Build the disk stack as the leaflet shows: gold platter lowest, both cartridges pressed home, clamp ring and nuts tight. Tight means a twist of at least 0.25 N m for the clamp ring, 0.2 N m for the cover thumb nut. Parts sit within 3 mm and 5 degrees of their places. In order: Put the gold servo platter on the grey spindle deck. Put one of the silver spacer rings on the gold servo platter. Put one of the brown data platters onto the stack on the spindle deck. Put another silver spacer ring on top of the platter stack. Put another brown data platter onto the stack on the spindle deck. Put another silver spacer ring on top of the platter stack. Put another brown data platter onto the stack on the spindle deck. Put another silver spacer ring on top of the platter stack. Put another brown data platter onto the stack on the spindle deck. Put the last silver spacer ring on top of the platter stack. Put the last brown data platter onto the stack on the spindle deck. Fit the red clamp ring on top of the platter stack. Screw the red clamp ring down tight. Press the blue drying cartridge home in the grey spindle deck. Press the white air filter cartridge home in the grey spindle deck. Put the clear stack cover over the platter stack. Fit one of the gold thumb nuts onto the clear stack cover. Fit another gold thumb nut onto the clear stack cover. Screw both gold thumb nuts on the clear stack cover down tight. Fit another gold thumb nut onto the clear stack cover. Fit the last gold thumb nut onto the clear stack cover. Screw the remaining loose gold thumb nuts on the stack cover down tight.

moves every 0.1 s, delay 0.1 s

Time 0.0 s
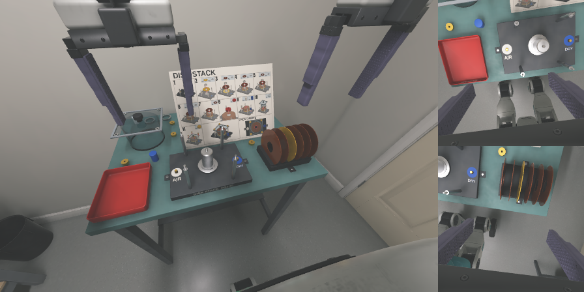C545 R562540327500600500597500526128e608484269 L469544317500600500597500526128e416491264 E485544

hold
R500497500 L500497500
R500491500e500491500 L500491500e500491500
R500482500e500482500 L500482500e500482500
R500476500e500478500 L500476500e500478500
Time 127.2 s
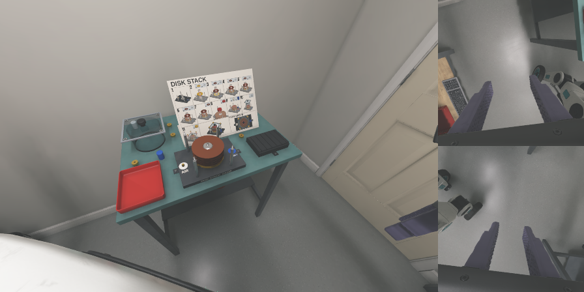C545 R597588275500600501592500538042e635546215 L341566286509600500596492527065e379495225 E515545

L493479515500500503500e510480522
L495482516500501503500e510483521
L497484516500501503500e509486519
L497485515500501503500e508489517
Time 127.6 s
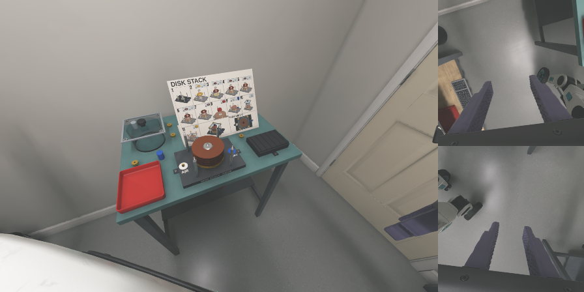C545 R597588275500600501592500538042e635546214 L338558292505600499596496526065e382489232 E515545

L498488515501501503500e508491516
L499490513501501502500e507493513
L500492511500501502500e505494511
L499495508500501501500e503496508
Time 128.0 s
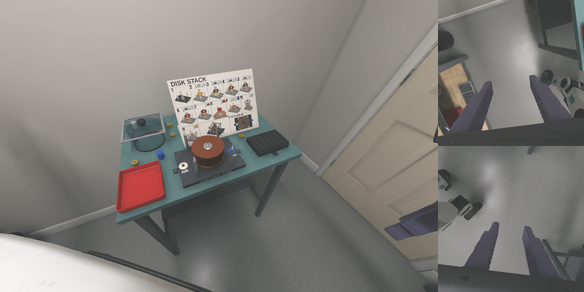C545 R597588275500600501592500538042e635546215 L338553298500600499597500525065e386484241 E515545

L500498505e502498505
L500499503
hold
hold
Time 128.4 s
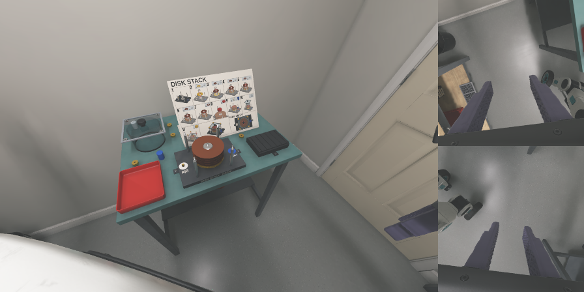C545 R597588275500600501592500538042e635546214 L338552300500600500597500524065e386484243 E515545

hold
B502500497
B509500488
B518500476
L502500503500501501500 B527499464
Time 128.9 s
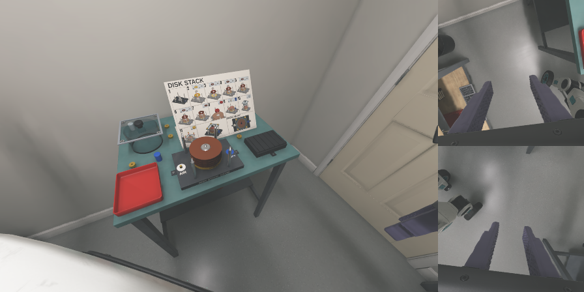C545 R597588275500600501592500538042e635546215 L338552300501600500597499524065e386484241 E515545

R501501501 B535498452
B543498442
L501500501 B549497435
B552497430
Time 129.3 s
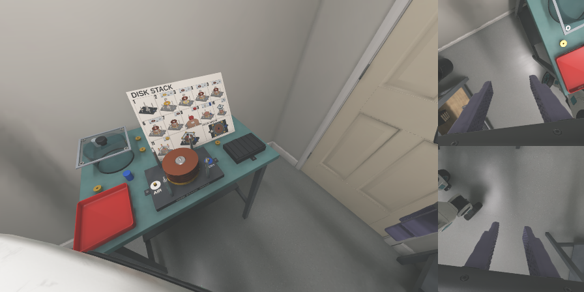C545 R597588275500600501592500538042e635546214 L338552300500600500597500523065e386484242 E515545

R501501500 L501500502 B554496426
B556496424
B555496425
B553496428
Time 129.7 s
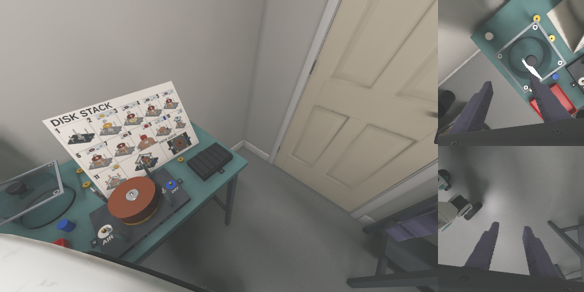C545 R597588274500600501592500538042e635546214 L338552300500600500597500524065e386484242 E515545

B549497433
L500499498 B543498441
B537498450
B529499460
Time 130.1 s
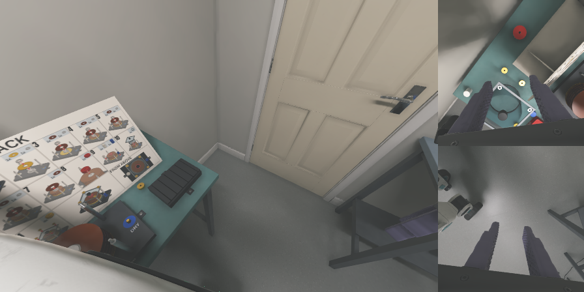C545 R597588274500600501592500538042e635546214 L338552300500600500597500524065e386483242 E515545

R500499500 L500499498 B520499472
L499500497 B511500485
R499499499 L498500496
hold
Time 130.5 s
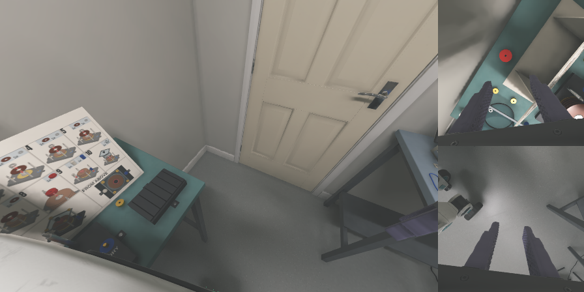C545 R597588275500600500592500538042e635546214 L338552300499600500597501524065e386483242 E515545

hold
hold
hold
hold
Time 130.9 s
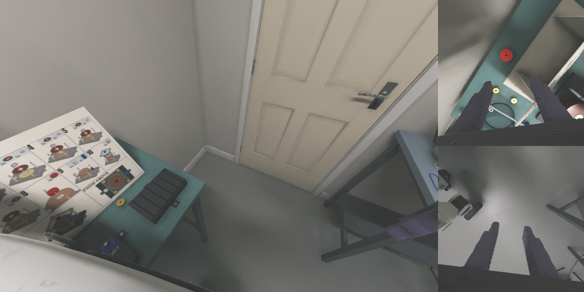C545 R597588275500600501592500538042e635546214 L338552300500600500597500524065e386484242 E515545

hold
L497505501e494506499
L494513503e487514498
L490525504e481522498
L487536505500499500500e481523501
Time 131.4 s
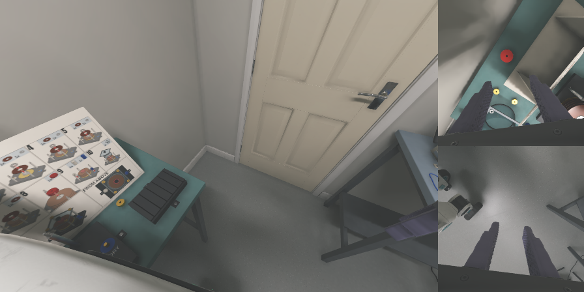C545 R597588275500600501592500538042e635546214 L336556300500600500597500524065e381489241 E515545

L490548505e484520502
L495555503e487517502
L499558501e489517502
L499558500e490517503
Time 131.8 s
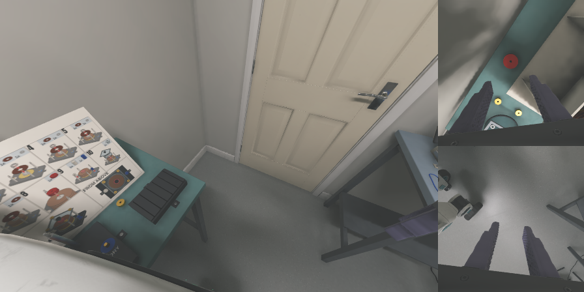C545 R597588275500600501592500538042e635546214 L333574302500600500597500525065e376496242 E515545

L500558500e490518506
L500557500e490519508
L500553500e491520509
L500546500e492519509
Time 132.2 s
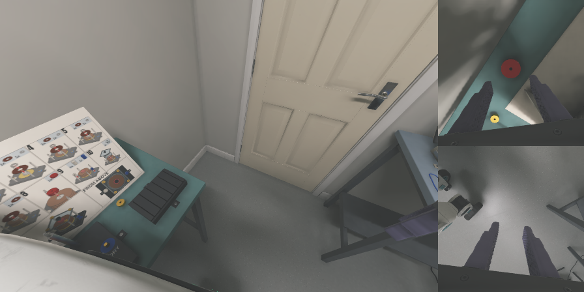C545 R597588275500600501592500538042e635546214 L332600302500600500597500524065e372504245 E515545

L500539499e494517509
L500533500
L500525500
L499516500
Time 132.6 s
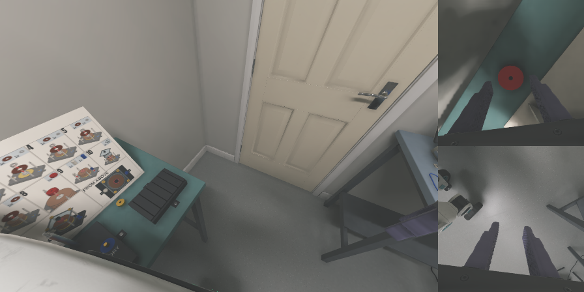C545 R597588275500600501592500538042e635546214 L333619302500600500597500524065e368513249 E515545

L499507500
L501502500
hold
hold
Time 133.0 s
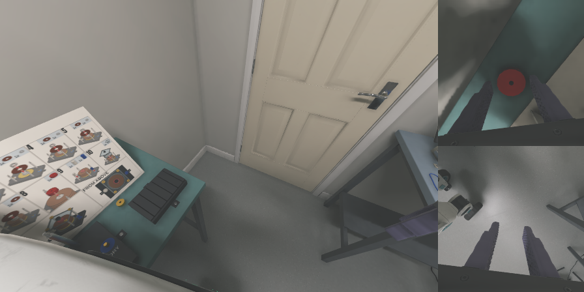C545 R597588275500600501592500538042e635546214 L332622302500600500597500524065e368514250 E515545

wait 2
L500504500
L500509500
L499511500
L499510500500500500473
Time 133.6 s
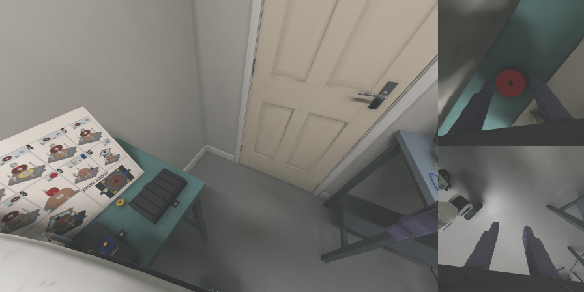C545 R597588275500600501592500538042e635546214 L332625302500600500597500524065e368516250 E515545

L500506500
hold
L500500500
hold
hold
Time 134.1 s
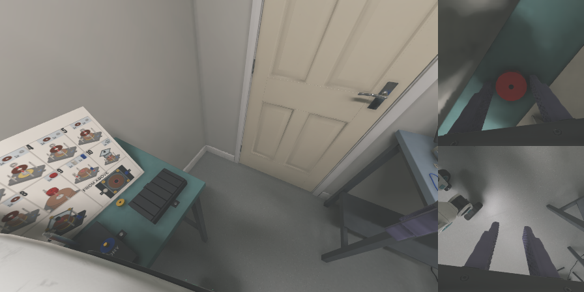C545 R597588275500600501592500538042e635546214 L332627302500600500597500524065e367517251 E515545

hold
hold
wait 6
L500499500
L500493500
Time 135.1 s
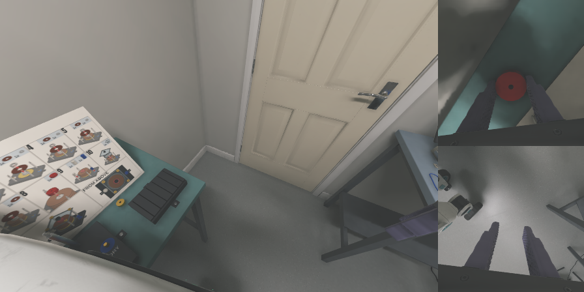C545 R597588275500600501592500538042e635546214 L332627302500600500597500524051e367517251 E515545

L500486500
L500474500
L500462500
L500450500
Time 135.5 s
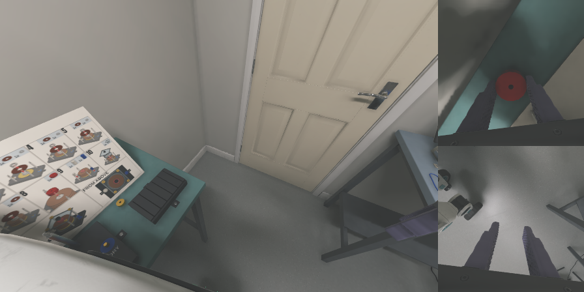C545 R597588275500600501592500538042e635546214 L332621302500600500597500524051e368513249 E515545

L501444500e509475489
L501442500e510476491
L500442500e510479492
L500442500e510482494
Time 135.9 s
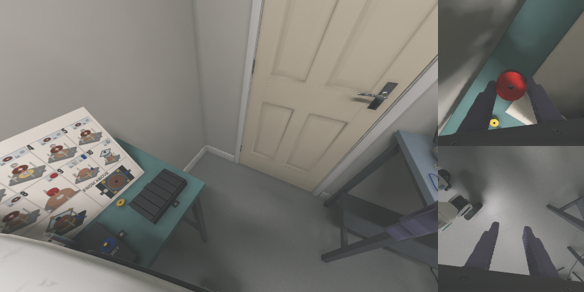C545 R597588275500600501592500538042e635546214 L332597302499600500597500524051e372503244 E515545

L500442500e510483496
L501443499e510484498
L503444499e511484499
L507450497e511485498
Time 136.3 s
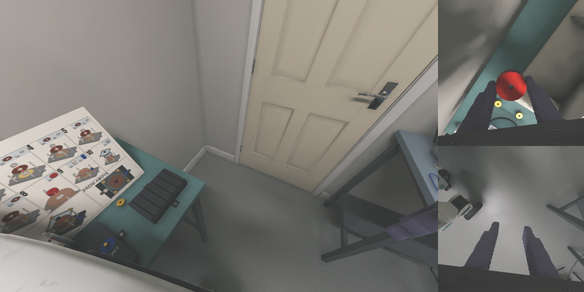C545 R597588275500600501592500538042e635546214 L333569302500600500597500524051e378493241 E515545

L510459495e508489494
L509472495e502497492
L506483496
hold
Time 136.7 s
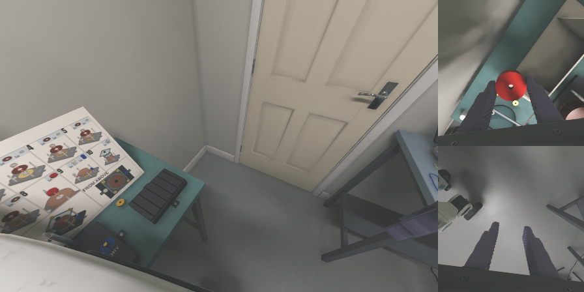C545 R597588275500600501592500538042e635546215 L336553300500600500597500524051e380490239 E515545

L501498500
L500500500
hold
hold
hold
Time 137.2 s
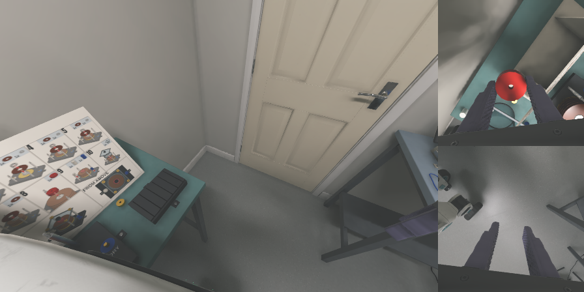C545 R597588275500600501592500538042e635546214 L337552300500600500597500524051e380490238 E515545

B497500504
B491500514
B482500529
R499499499 L499500497 B473499544
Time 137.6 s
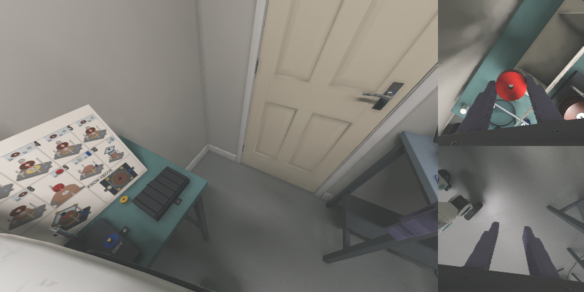C546 R597588275500600500592500538042e635546214 L337552299500600500597500524051e380490238 E515545

L498500497 B466498556
R499499500 L499499497 B460497564
B457497569
B457497570
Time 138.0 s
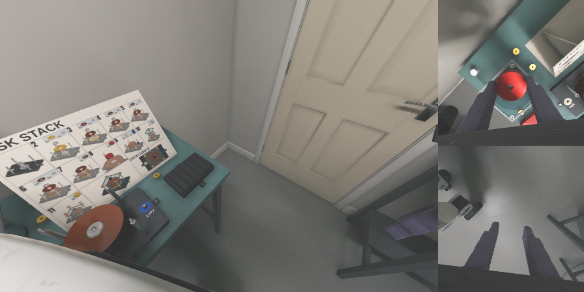C545 R597588275500600500592500538042e635546215 L337552299500600500597500524051e380490238 E515545

B459498568
B462498562
B467498553
R501501500 B475499541
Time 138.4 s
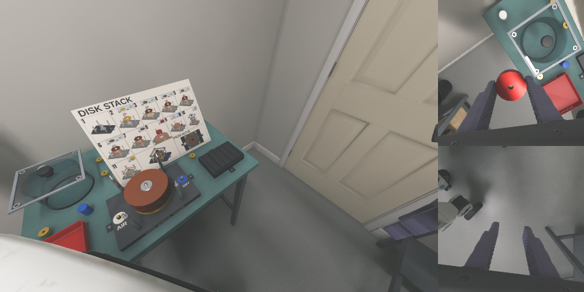C545 R597588275500600500592500538042e635546215 L337552299500600501597500524051e381490238 E515545

B484500527
R501501501 L501500503 B494500512
R501501500 L502500504 B502500509
L502500503 B508500519
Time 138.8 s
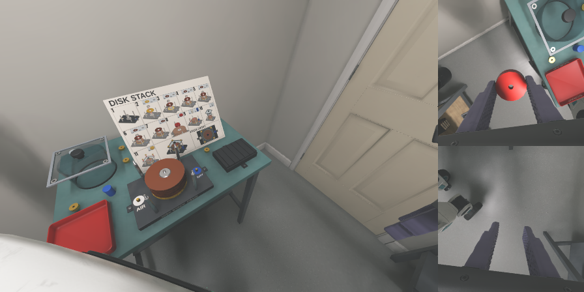C545 R597588275500600501592500538042e635546215 L337552299500600501597500524051e380490238 E515545

R500500501 L500500500 B513500535
B518501549
L499500499 B521501560
R500500502 L499500500 B523501567
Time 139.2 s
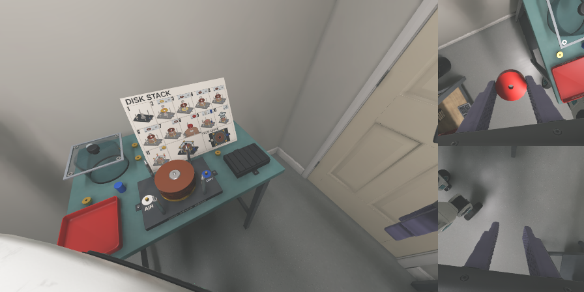C545 R597588275500600501592500538042e635546210 L337552299500600500597500524051e381490240 E515545

L499500499 B524502571
R499500500 B524502570
B523501565
B520501557
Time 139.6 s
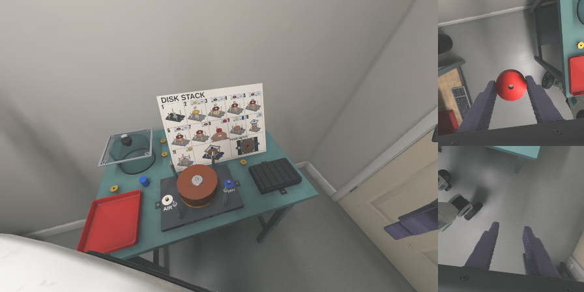C545 R597588275500600500592500538042e635546215 L336552299500600500597500524051e380490238 E515545

L501499500 B516501547
R500500499 B511501533
L500500500 B506500518
R501500498 L501499501
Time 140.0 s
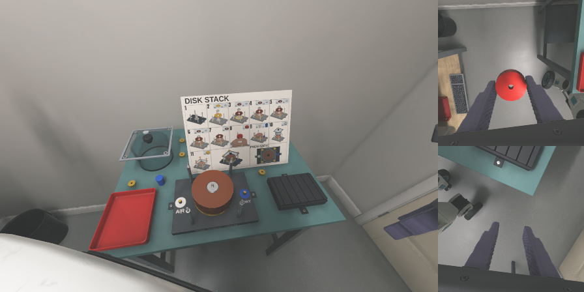C545 R597588275500600500592500538042e635546214 L336552299500600500597500524051e380490238 E515545

L502499501
hold
hold
hold
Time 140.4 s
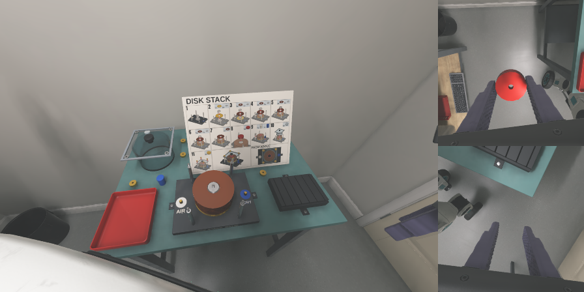C545 R597588275500600501592500538042e635546214 L337552300500600500597500524051e380490238 E515545

hold
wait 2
L500501498
L500503496501500500500
L500505494
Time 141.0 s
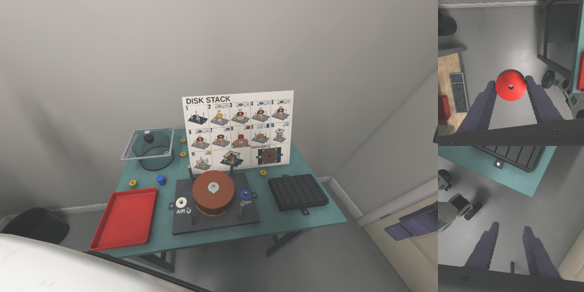C545 R597588275500600501592500538042e635546214 L337553299500600501597500524051e380490237 E515545

L499506493501499501500e497506487
L500508491502499501500e495508483
L500510490502499500500e496510480
L501512489503499500500e496511479
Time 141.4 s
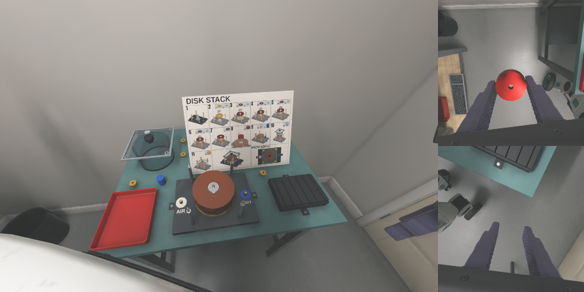C545 R597588275500600501592500538042e635546214 L337556296499600503597500525051e379493232 E515545

L502514489503499501500e496513477
L503516489503500501500e496516475
L504519489503500501500e496519475
L506521491504500501500e496522475
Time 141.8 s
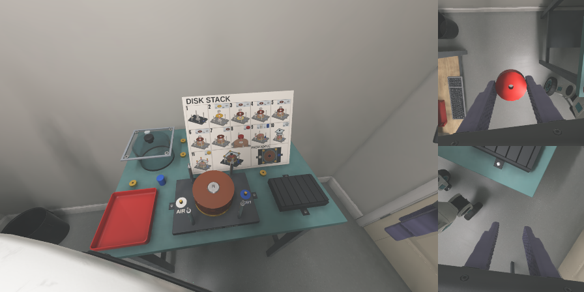C545 R597588275500600501592500538042e635546214 L338562291498600508597500526051e377498222 E515545

L508522493504501501500e496525475
L510523495504502501500e495529477
L512524498505503501500e496532478
L514524502505503501500e496535481
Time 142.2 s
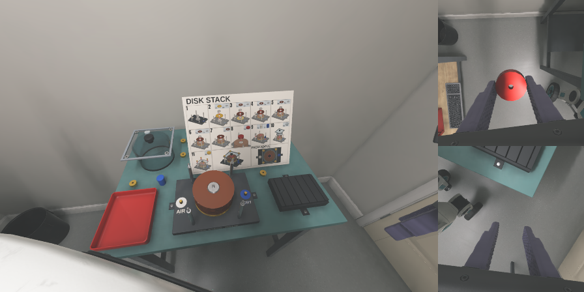C545 R597588275500600501592500538042e635546214 L342574288496599516597501524051e375513209 E515545

L516524506505504501500e496537485
L519522510505505501500e496538489
L521520513506505501500e496538495
L522516517506505500500e496539498
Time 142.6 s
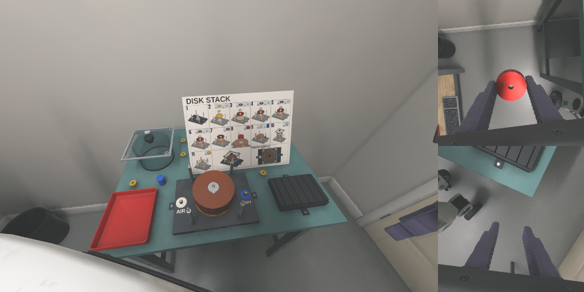C545 R597588275500600501592500538042e635546214 L349582291495597523598501518051e374525205 E515545

Re500500500 L523513520505505500500e495538505
L524510521505505500500e495536510
L524506522505505500500e496533511
L523502523505505500500e496529514
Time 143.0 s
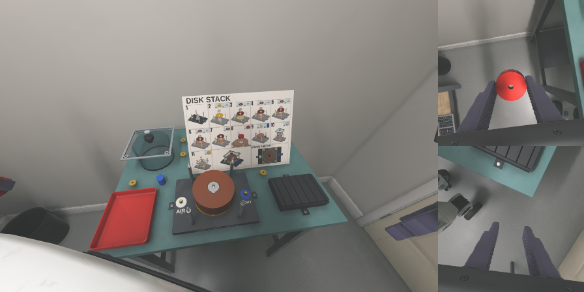C545 R597588275500600501592500538042e635546215 L360588301497594533599500510051e371545207 E515545

L522499523505505501500e496523517
L521497521504504500500e496521518
L518495518504503500500e497517518
L516494516503503500500e497513515
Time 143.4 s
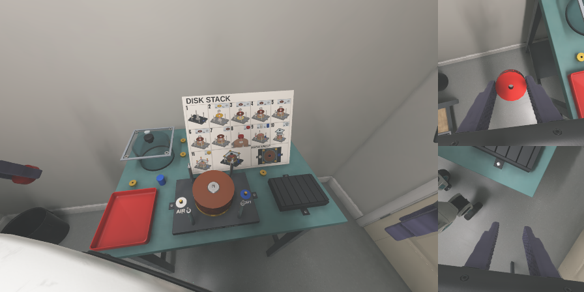C545 R597588275500600501592500538042e635546214 L369587310498592539600500504051e370554215 E515545

L514494513503503500500e498510514
L511494510e498507512
L508496508502501500500e499505509
L504497505e500504505
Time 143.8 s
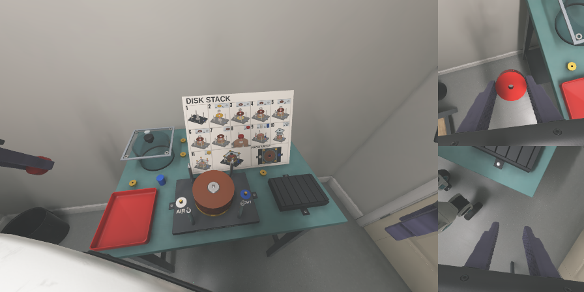C545 R597588275500600501592500538042e635546215 L374585315499591542600500501051e369557219 E515545

hold
L501500500
hold
hold
